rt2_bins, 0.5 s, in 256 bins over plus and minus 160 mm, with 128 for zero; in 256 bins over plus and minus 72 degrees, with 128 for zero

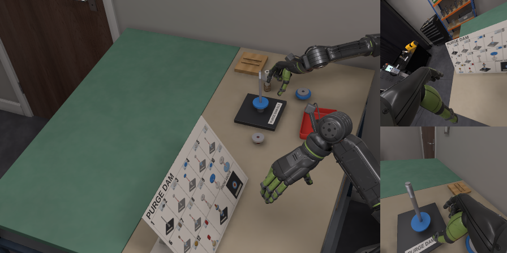R 332 -585 103, 49 9 -87, 18 -98 0, 45, tips 15 5 124, 15 88 125, 6 44 73, -10 41 61, -22 39 57. L 524 75 364, 0 0 -100, -100 0 0, 96, tips 15 12 123, 21 -106 124, 4 -106 125, -13 -107 122, -28 -104 102. Base. Camera 838 887 1459, -8 -71 -70, -97 21 -10

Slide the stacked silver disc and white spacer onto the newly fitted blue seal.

0 123 63 152 128 128 127 135 128 128 128 128 128 128 128 128 128 128 128 130 128 128 130 129 128 128 128 128 128 0 128 128 128 128 128 128 128 128 128 128 128 128 128 128 128 128 128 128
